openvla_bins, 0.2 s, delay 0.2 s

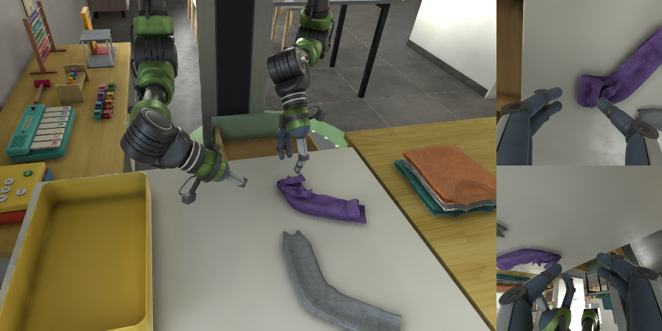R -50 26 790, 28 24 93, -88 -33 35, 51, tips 0 -34 146, 12 33 147, -12 33 147. L 112 -14 904, -2 82 58, 36 54 -76, 50, tips 0 34 146, 12 -33 147, -12 -33 147. Base. Camera 1416, 4 -77 -64

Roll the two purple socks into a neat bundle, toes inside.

128 128 128 128 128 128 102 128 128 128 128 128 128 128 128 128 127 134 130 126 127 126 95 128 125 127 128 130 127 128 130 127 128 128 128
